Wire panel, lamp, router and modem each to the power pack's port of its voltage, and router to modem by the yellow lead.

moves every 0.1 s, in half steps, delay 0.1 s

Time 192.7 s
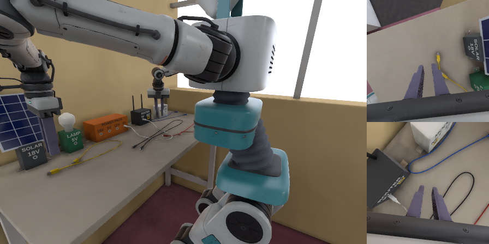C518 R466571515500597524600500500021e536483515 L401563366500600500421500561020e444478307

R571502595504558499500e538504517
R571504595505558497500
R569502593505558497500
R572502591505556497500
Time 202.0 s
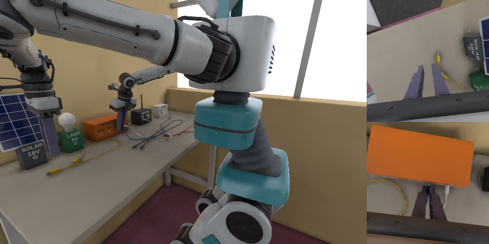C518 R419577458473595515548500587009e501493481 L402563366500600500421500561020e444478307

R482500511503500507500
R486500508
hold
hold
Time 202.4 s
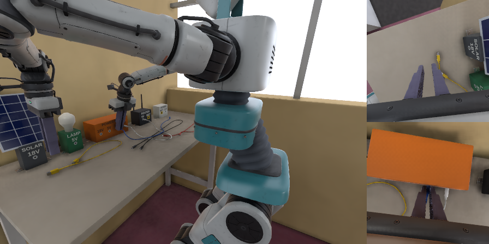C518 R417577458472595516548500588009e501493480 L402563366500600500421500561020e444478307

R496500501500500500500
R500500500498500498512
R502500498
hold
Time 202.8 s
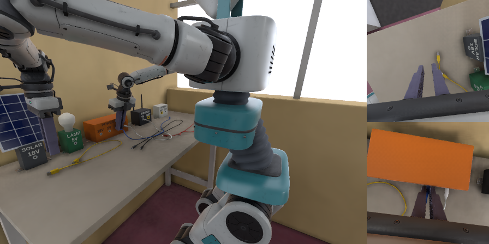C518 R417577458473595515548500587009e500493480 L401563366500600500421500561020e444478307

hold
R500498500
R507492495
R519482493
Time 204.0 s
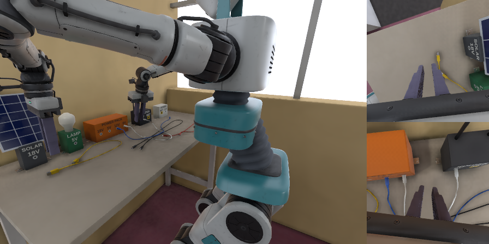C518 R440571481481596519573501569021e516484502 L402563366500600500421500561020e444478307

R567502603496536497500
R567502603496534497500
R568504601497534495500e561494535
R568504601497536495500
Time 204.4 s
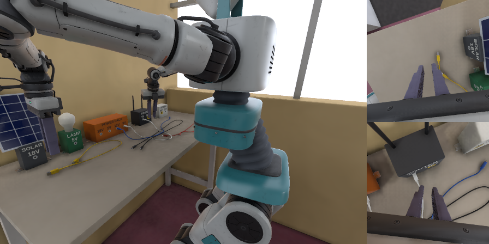C518 R455572503488597520588501547021e531485513 L402563366500600500421500561020e444478307

R566502601494536497500
R566504599494534499500
R560512587496526499500
R553520572498520498500
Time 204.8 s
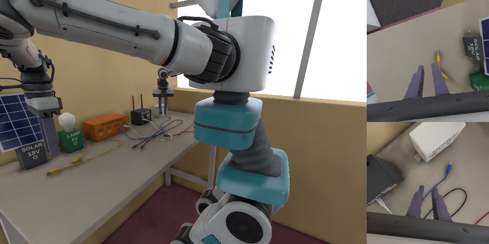C518 R470572525495598518598501522021e544485519 L401563366500600500421500561020e444478307

R536518549500512498500
R521512530500506500500
R510506514
hold
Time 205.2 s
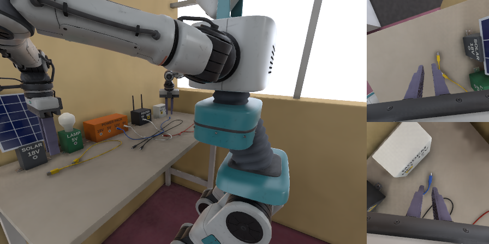C518 R478576537498599517599500512021e551487521 L401563366500600500421500561020e444478307

hold
R500500500
hold
R499504504
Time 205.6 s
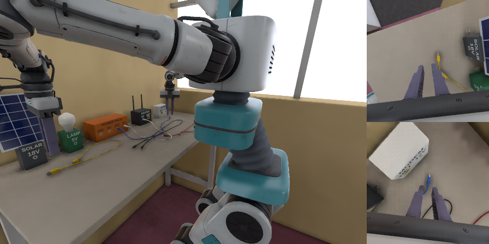C518 R478576538498599517599500511021e551488522 L401563366500600500421500561020e444478307

R498512512
R497524520
R498534526
R499536520
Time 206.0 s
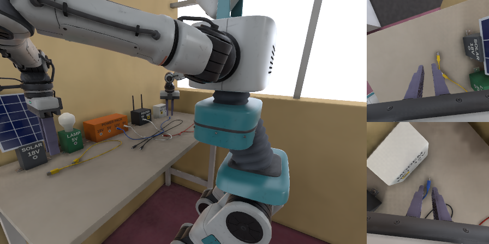C518 R478580541498599517599500511021e550489521 L401563366500600500421500561020e444478307

R498528510502500500500
R500516502
R500506500
hold
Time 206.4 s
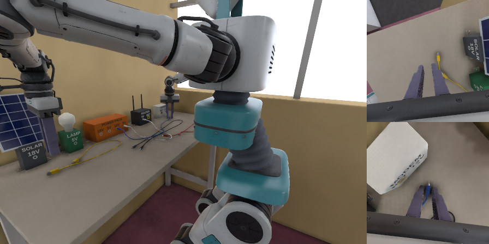C518 R478585543498598518599500511021e548492521 L401563366500600500421500561020e444478307

hold
R500500500500500500479
hold
hold
hold
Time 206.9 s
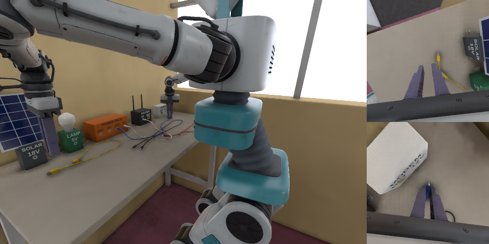C518 R478585543498598518599500512009e548492521 L401563366500600500421500561020e444478307

hold
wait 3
R502488500500496500500
R504476503500488500500
R509466506500466500500e525480506
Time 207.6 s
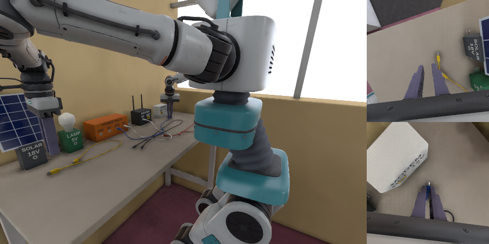C518 R478584543497598518599500514009e549492521 L401563366500600500421500561020e444478307

R517464509498444500500
R522470512498428500500
R526482515498420500500
R524490512500424500500
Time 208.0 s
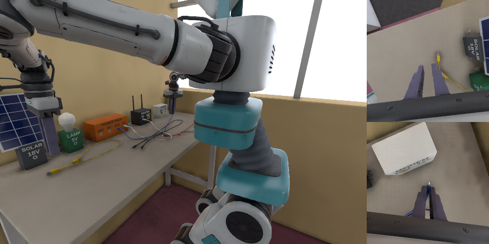C518 R482577545490598514583500555009e557489523 L402563366500600500421500561020e444478307

R521496510500432500500
R515498509500452500500
R509498506500470500500
R504500503
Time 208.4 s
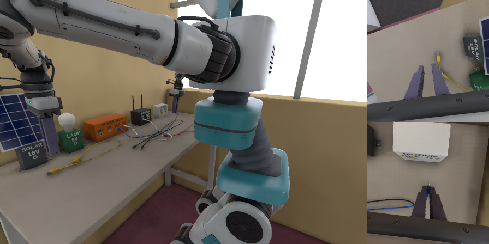C518 R486576547485598509552500585009e566489524 L402563366500600500421500561020e444478307

R502502500500496498500
hold
R500500500500500500500
R498500502
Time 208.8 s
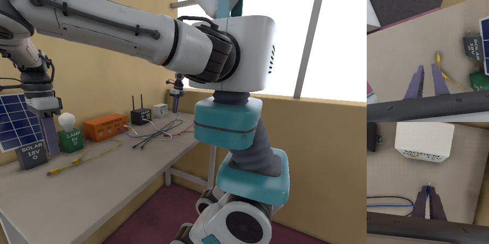C518 R486576547485599509548500588009e566490524 L401563366500600500421500561020e444478307

R489500506
R478502510
R464506520
R454506529e443500492
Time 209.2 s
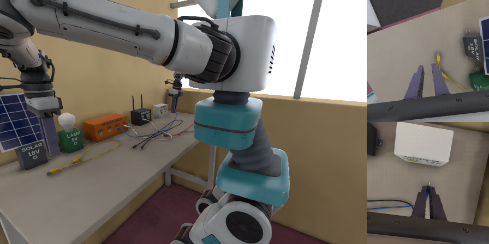C518 R483576549485599508549500587009e564490524 L401563366500600500421500561020e444478307

R455504527
R464500520
R478500512
R486500510
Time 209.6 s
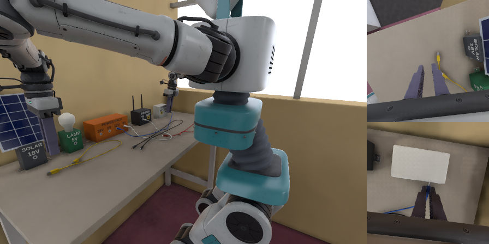C518 R474577554485599508548500587009e552491522 L401563366500600500421500561020e444478307

R488500508502500502500
R486500508
R484500509503500505500
R484500509503500505500
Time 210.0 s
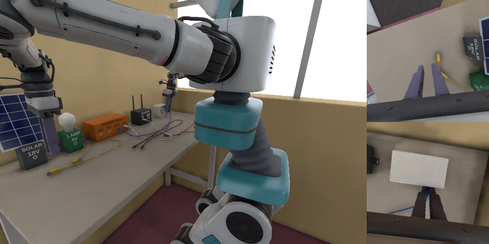C518 R472577555485598508548500587009e549492521 L402563366500600500421500561020e444478307

hold
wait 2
R495500503502500502500
R500500500500500500512
hold
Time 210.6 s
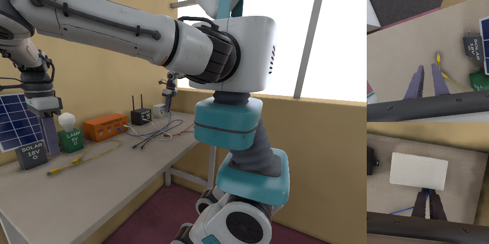C518 R472577556484598509548500588009e549492521 L402563366500600500421500561020e444478307

R500500498500500500500
hold
R502500500 L498500500
R509492497 L496506501
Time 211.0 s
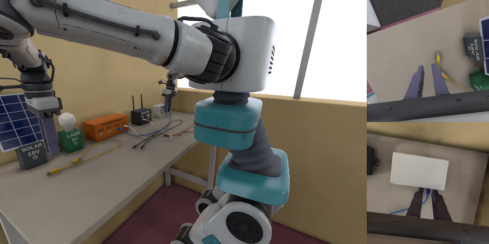C518 R472577555485598509548500588021e549492521 L401563366500600500420500561020e444478307

R516482489 L491514505
R524470470498500502500 L484528509
R522464445493500503500 L477540514
R502470417487500506500 L473544516
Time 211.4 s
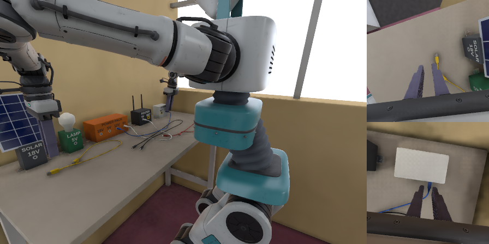C518 R475573552484598508548500588021e554489522 L399567367500600500421500561020e443479309

R480482393482500509500 L473542516
R469490383480500511500 L480532513
R470492381478500510500e502498500 L486518508
R470492381478500510500e496496499 L495506503
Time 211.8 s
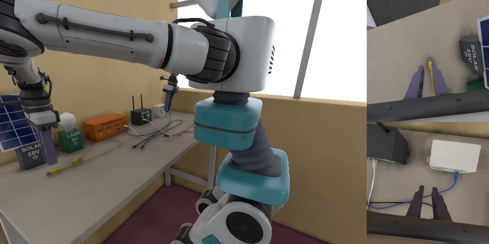C518 R473569531478597497548513587021e560488523 L394575370500600500421500561020e440483316

R470490381480498511500 L498502502
R469490383480498511500
R469490383480500511500
R469490383480500511500
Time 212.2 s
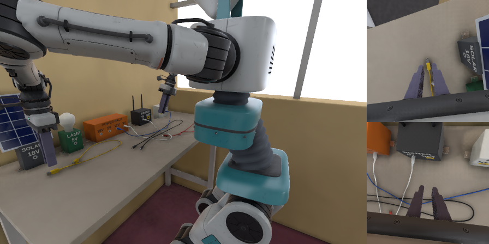C518 R466566505470594483546530584021e559488523 L393576371500600500421500561020e440484317

R467488383480500511500
R469490383480500511500e474502496
R469490383480498511500e470506495
R469488383480498513500e465510492
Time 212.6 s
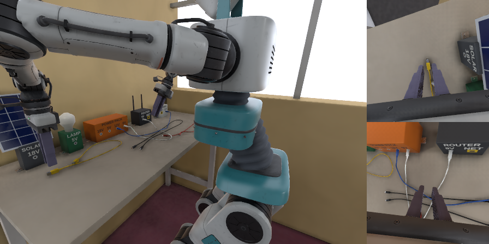C518 R460564479463588470543545578021e554489522 L393576371500600500421500561020e440484317

R469490383480500513500e459512489
R471492385480500511500e454512486
R471490387480500511500e452508484
R473490398482500511500
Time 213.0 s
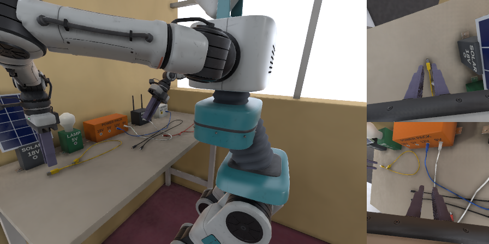C518 R453562453456579457538560571021e545491520 L393576371500600500421500561020e439484317

R478492413485500507500
R486494439489498506500
R490496464493500505500
R494498485
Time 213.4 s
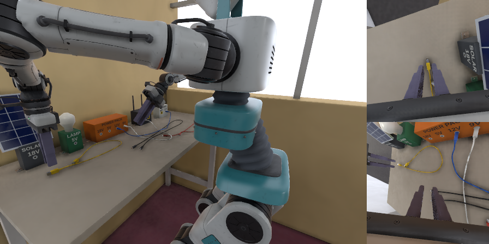C518 R448560434452571448534569563021e536493516 L393576371500600500421500561020e440484317

hold
R500500500
hold
L500502498
L495508493
L490518486
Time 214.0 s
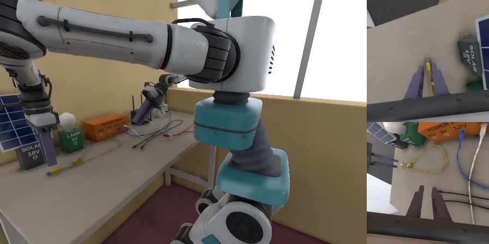C518 R448560432451570447534571562021e535494516 L393576370500600500420500561020e440484317

L485532481
L483540481
L488536488
L494526497
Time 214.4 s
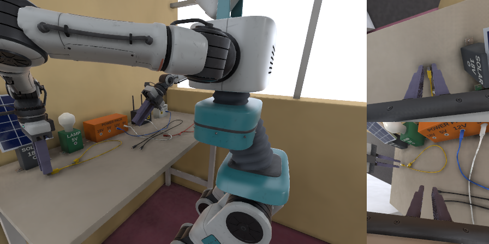C518 R448560432451570447534571562021e535494516 L390583367500600500420500561020e439487317

L500512500
hold
L500500500
L500500500500500500479
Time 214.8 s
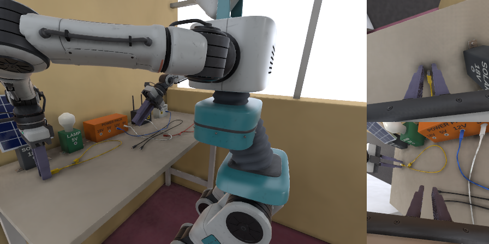C518 R448560432451570447534571562021e535494516 L390586366500600500421500561020e439489318

hold
hold
hold
hold
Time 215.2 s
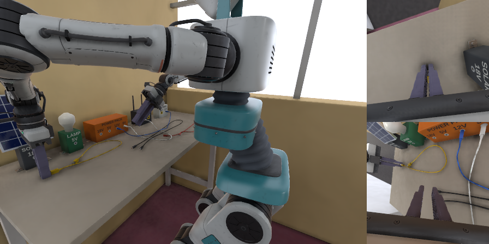C518 R448560432451570447534571562021e535494516 L390586366500600500421500561006e439489317

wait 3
R500500500500498500504 L500488500
L502474502
L510454514503508505500
L521442530507518507500
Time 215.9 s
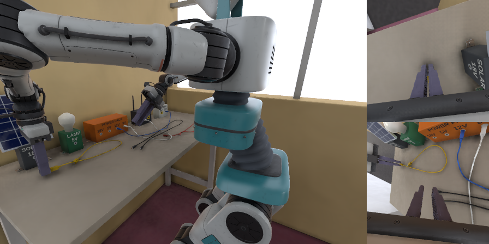C518 R448560432452570447533571563021e535494516 L390582367499600500421499561006e439488317

L541454558514536513500e513472472
L559474583521550518500
L569484597525558519500
L570484601530560515500
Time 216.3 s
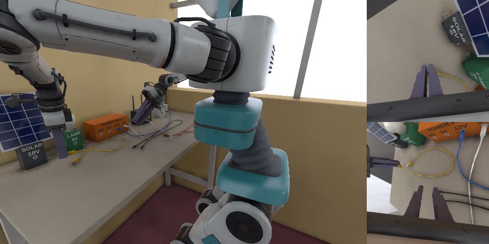C518 R448560432452570447533571562025e535494516 L400574381490598514444483581006e442482311

L570486601532560512500
L570486599533560508500e501514494
L570488599534560504500e494518509
L569488597534558502500e491526517
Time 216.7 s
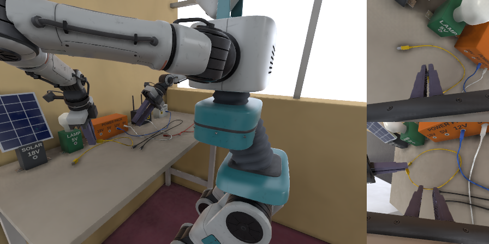C518 R448560432452570447533571563025e535494515 L415570403494591541487459590006e443485308

L567486595533556498500
L565486592532556493500
L560488585528552493500
R500500502 L553490572524544492500
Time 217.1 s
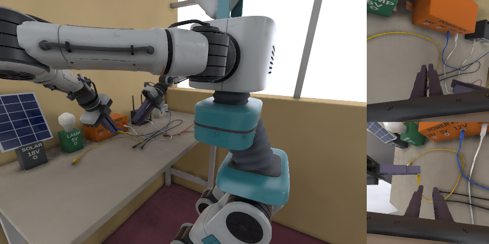C518 R448560432452570447533571563025e535494515 L430567424518579559521439576006e440492314

L538492551517532493500
L523496532511520496500
L512498514506510499500
hold
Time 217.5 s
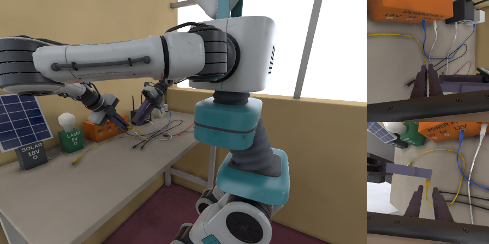C518 R448560433452570447533571563025e535494516 L437566434534571562534430563006e438500323

hold
hold
R492504499
R485510495
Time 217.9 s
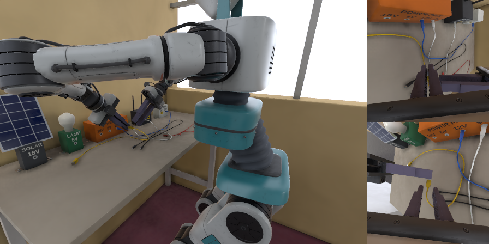C518 R448560433452570447533571563025e535494516 L437566434534571562534429562006e438500323

R479518490
R476524488500502500500
R482522487
R490514488
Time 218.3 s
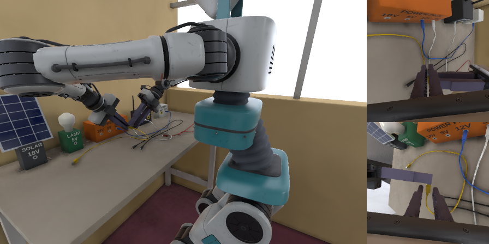C518 R443564430452570447534571562025e531496513 L437566434534571562534429562006e438500323

R497506495
hold
R500502500
R500500498500500500475
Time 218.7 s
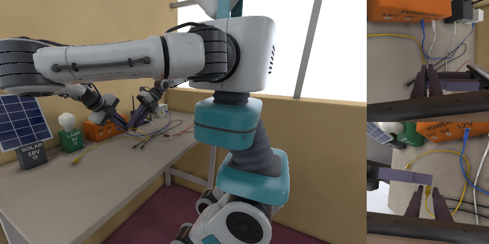C518 R442566429451570447534571562025e529497512 L437566434534571562534429562006e438500323

hold
R500500500
hold
hold
hold
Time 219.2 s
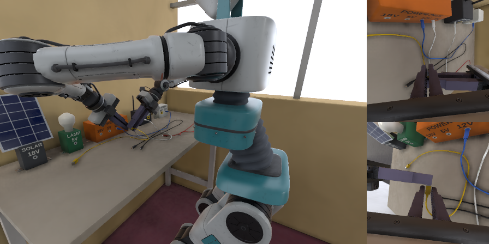C518 R442566429451570447534571562012e529497512 L437566434534571562534429562006e438500323

hold
hold
L500500500500500500515
hold
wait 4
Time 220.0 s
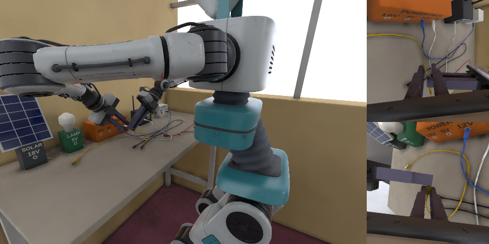C518 R442566429451570447534571562011e529497512 L437566434534571562534429562021e438500323

R506498499 L497496495
R519494495 L494486489
R528496513505500497500 L484474473495500503500
R535500547514500492500e526470517 L474466453486500508500
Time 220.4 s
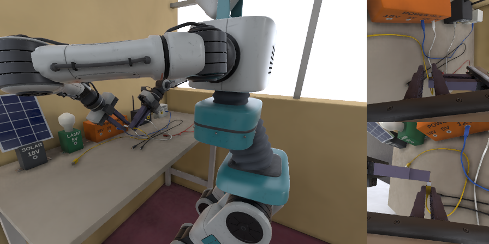C518 R445565429452570448534570563011e530497513 L436564432534571562534430562021e438500322

R537506579522500488500e531462518 L465472441475500514500e502480486
R532512607529500483500e519480509 L466486437464500520500e500440502
R530518621534500479500e525466510 L465498435455500523500e497420520
R529520627534500479500e521460508 L464498437453500524500
